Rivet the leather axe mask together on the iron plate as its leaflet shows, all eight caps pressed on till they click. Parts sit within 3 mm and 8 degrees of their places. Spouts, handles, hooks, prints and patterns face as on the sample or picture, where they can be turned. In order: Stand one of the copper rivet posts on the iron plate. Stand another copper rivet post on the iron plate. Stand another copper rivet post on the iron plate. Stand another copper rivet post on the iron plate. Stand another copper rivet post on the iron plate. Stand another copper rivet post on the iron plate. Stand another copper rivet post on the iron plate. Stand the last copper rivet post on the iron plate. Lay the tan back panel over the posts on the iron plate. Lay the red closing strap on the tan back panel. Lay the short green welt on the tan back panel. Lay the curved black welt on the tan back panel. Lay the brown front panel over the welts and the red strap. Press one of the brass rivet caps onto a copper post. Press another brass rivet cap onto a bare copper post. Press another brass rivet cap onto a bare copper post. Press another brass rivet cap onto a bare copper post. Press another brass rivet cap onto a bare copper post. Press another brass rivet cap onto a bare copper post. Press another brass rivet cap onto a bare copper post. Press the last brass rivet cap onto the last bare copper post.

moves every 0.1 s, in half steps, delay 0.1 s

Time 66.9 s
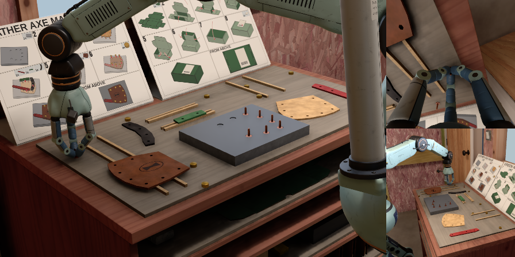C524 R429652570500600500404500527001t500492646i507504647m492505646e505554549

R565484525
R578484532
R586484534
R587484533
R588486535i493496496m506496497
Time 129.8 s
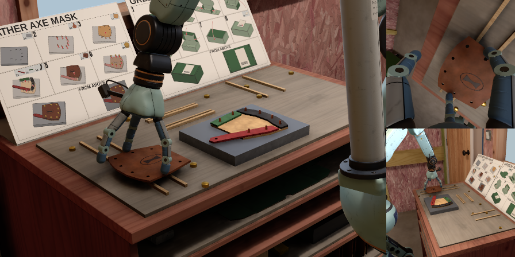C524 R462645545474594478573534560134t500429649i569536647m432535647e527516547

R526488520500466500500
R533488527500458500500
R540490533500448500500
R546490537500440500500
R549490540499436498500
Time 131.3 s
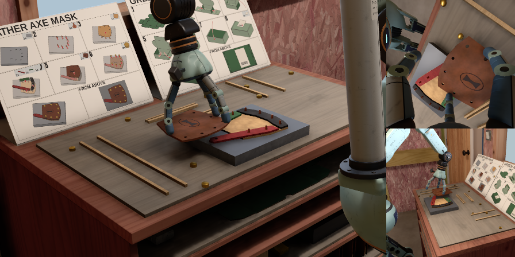C524 R501638574524594476433534566134t500429649i569535647m432535647e536514560

R550496538502432499500
R552496537502432499500
R553496539502432499500
R553496539502432499500
R553498539502434499500
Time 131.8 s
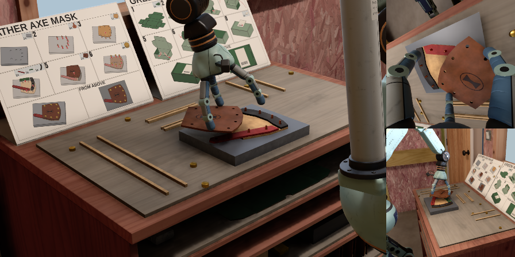C524 R516637586534594496407534512134t500429649i569535647m432535647e540511559

R555498538500432500500
R554498536499434498500
R549500534502440499500
R540502529502448499500
R531504522502460499500
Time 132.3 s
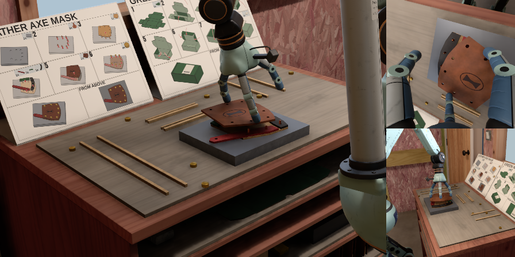C524 R530637596530594516416534457134t500429649i569535647m432535647e548505558

R521506515500474500500
R509504507500488500500
R503502501
hold
hold
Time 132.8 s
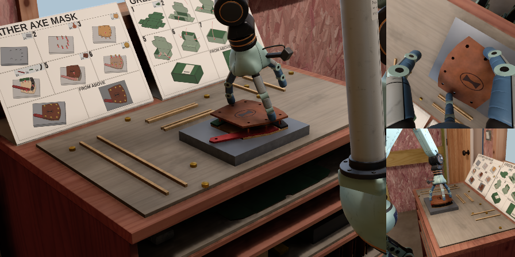C524 R534638599527594521425534443134t500429649i569535647m432535647e550504559

hold
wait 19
R500506500
R501510502
R501512502
R500510500
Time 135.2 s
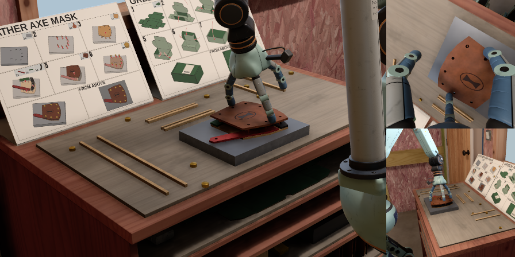C524 R534639599527594521425534444134t500429649i569535647m432535647e549504559

R500510500
R500510500
R498508501
R498508501
R500506500
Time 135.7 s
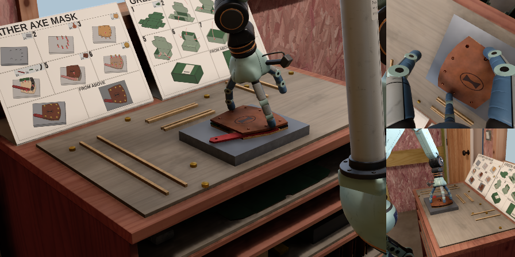C524 R533642599527594521425534444134t500429649i569535647m432535647e548506561

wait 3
R500502500
hold
hold
R500500500i489498503m511497503
R503498501t500497499i492499502m508499502
Rt500493498i498503501m502503501
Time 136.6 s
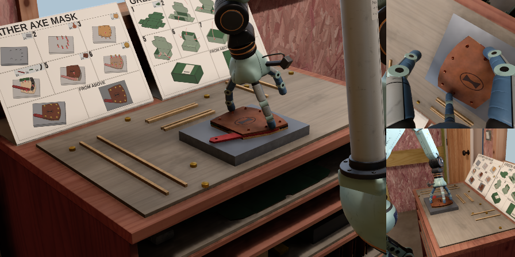C524 R533642599527594520425534443134t500429649i569535647m432535647e547506561

R503498501t500490498i502505500m497505500
Rt500492498i502505499m497506499
R500498500i503505499m497504499
hold
Ri501501500
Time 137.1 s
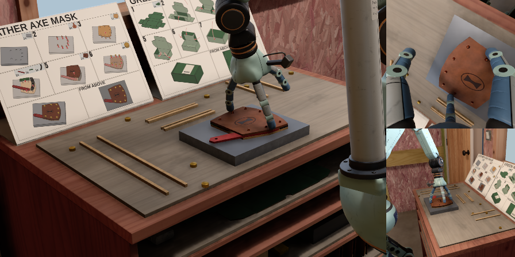C524 R534642599527594521425534444142t500419647i571540647m429541646e548506561

Ri499499500
R494494496
R488488488499500503500t500505500i494496500m506497500
R477488475498500505500t500513500i490494500m511493500
R468492464494500507500i490494500m511494500
R461494458492500508500t500510500i490494500m510494500
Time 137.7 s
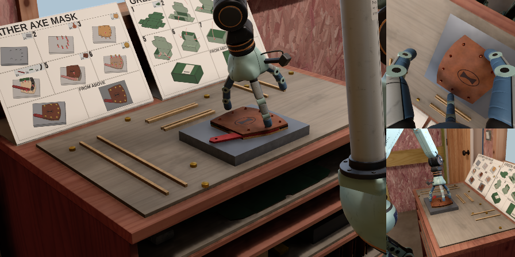C524 R531640597526595520424532443136t500424647i566538647m434538647e548505559

R461498458494500507500t500506500i490494500m510494500
R462502460494500507500t500505500i490494500m510494500
R461502458493500509500t500505500i490494500m510494500
R461504458493500509500t500506500i490494500m510494500
R463504459492500508500t500507500i490494500m510494500
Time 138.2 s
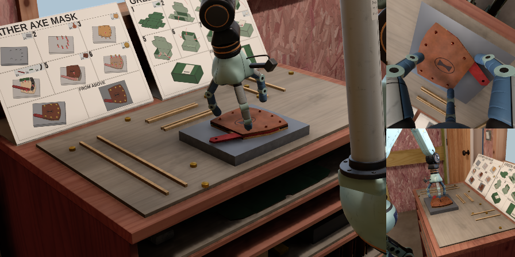C524 R520639585519597515422524442104t500436647i550529647m450529647e546504554

R462506460492500508500t500509500i490494499m510494499
R461508458493500509500t500509500i490494494m510494494
R463508459495500509500t500509500i490494491m510494491
R463508459495500509500t500508500i489494487m512493487
R461510458493502509500t500511495i490494491m510494491
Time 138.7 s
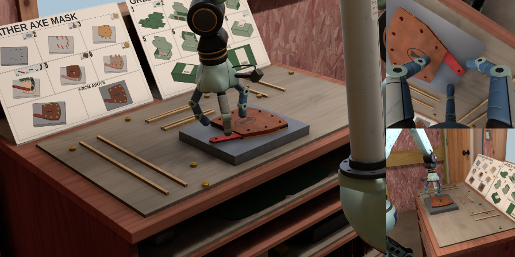C524 R510641574512599509421515441071t500449647i534520642m466520642e543505551

R462512460492502508500t500512492i490495495m510495495
R463514459492500508500t500512489i491495498m509495498
R464514461495500509500t500513490i495497499m505497499
R464518461495500509500t500510494i495497500m505497500
R465522463494500507500t500507497
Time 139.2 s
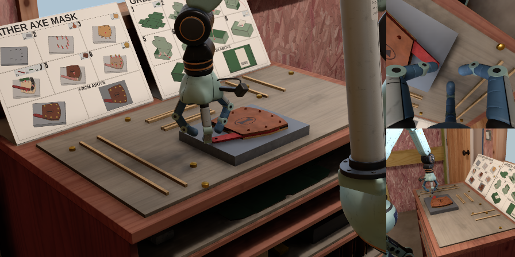C524 R499645562504600504420506441037t500467636i521512633m480512632e538507548

R473526472493500505500t500505499
R484524483495500504500t500505500
R495514493499500503500t500505500
R499504498t500503499i498499499m502499499
Rt500504498i495497497m505497497
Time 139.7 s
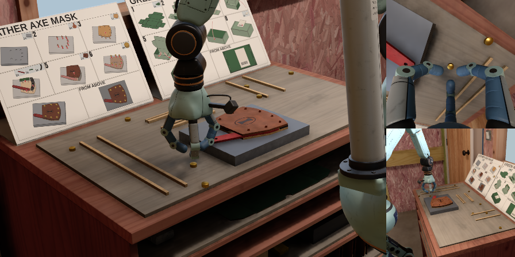C524 R493650556500600500420500441026t500477633i518510633m483510633e532511547

Rt500501499i498499499m501499499
R500502500t500501501i501501501m499501501
R500514500
R500524500i502501501m498501501
R500526500
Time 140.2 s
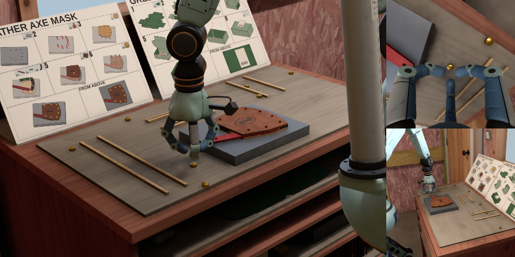C524 R493652556500600500420500441023t500480632i516510632m484509632e531512547

R500524500
R500518500
R500514500
hold
hold
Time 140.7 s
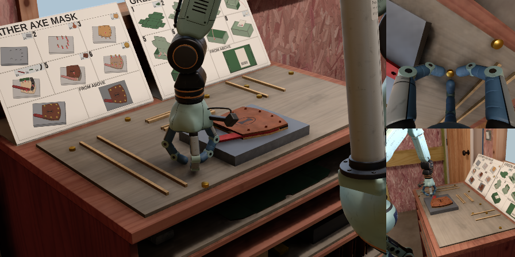C524 R493657556500600500420500441024t500480633i517510633m483510633e528516549

Rt500506500i496497500m504498500
hold
Ri496497500m504498500
Rt500504500i495498500m504497500
Rt500504500i495498500m504497500
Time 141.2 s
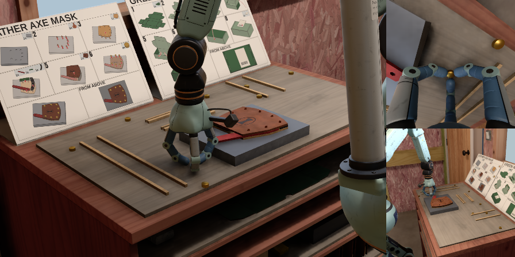C524 R493657556500600500420500441015t500485633i514507633m486508633e528516549

Rt500504500i495498500m504497500
Rt500501499i498499499m502499499
Rt500502497i496497496m504498496
Ri495497495m505498495
Rm505498496
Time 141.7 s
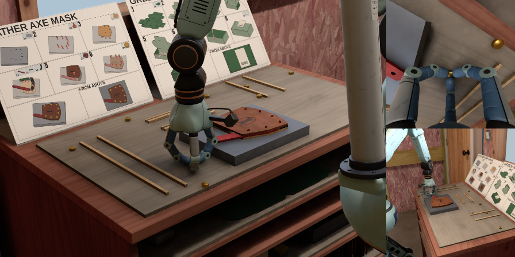C524 R493657556500600500420500441010t500487633i511507633m488506633e528516549

Ri496498498m504498498
hold
hold
R500498500
R503492501
R509480505
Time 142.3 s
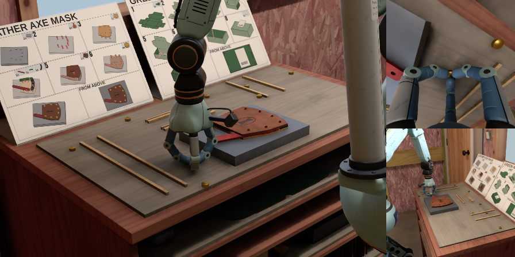C524 R493657556500600500420500441009t500487632i511506632m489506632e528515549

R515470511
R531464522
R546460533
R557462543
R564466549
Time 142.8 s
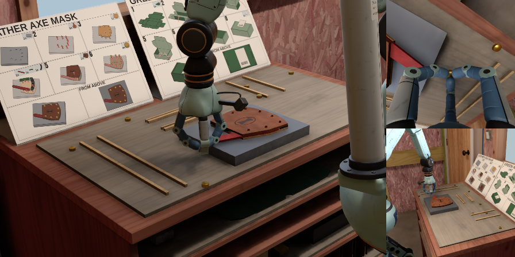C524 R499649560500600500419500441009t500487632i511505632m489506632e536508549

R568472550
R568478548
R563484547
R560490545
R544500534m503497497
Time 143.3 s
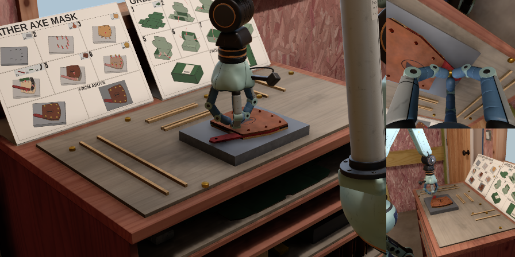C524 R517642573500600500420500441009t500487632i511505632m489506632e550501553

R528506521
R515504509
hold
R500500500
hold
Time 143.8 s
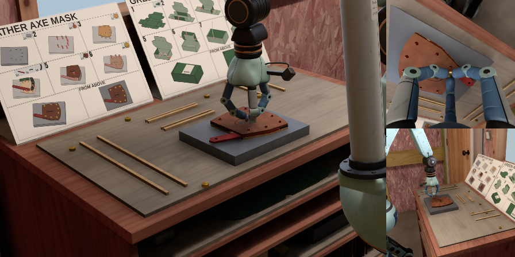C524 R524642578500600500420500441009t500487632i510505632m489506632e553501556

R498502501
R500510500
R501518497
R500518500
R500514500
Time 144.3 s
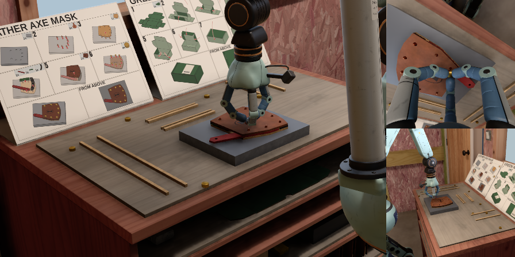C524 R524644578500600500420500441009t500487632i510505632m489506632e552502557

R500510500
R500508500
R500508500
R500506500
hold
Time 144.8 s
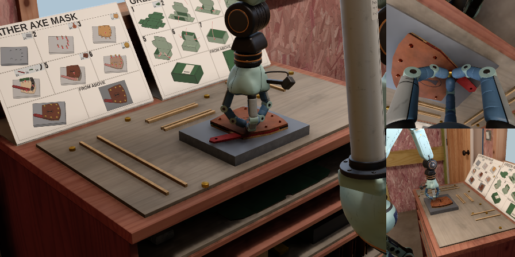C524 R524647578500600500420500441009t500487632i510505632m489506632e550504559

hold
hold
R500508500
R500516500
R500520500
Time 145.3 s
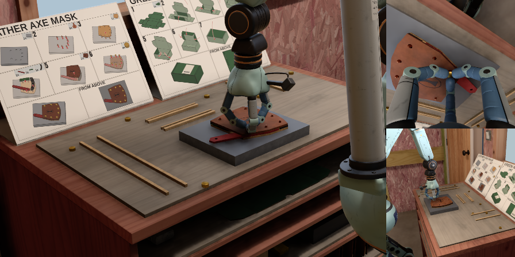C524 R524648578500600500420500441009t500487631i510505632m489506631e549504559

R500522500
R500522500
hold
hold
R500512500t500502500i498499500m502499500
R500504500t500500501i499500500m501500500
